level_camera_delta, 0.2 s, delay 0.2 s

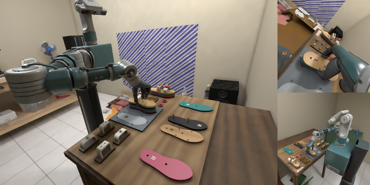R -15 320 648, 2 100 1, 56 -2 83, 48, tips 15 11 124, 24 72 126, 6 75 125, -11 43 56, -22 41 51. Base. Camera 390, -3 39 92, 100 9 0

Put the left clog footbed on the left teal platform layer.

R500507499500500500485t501519498i499491498m500491498r500500500l501499500
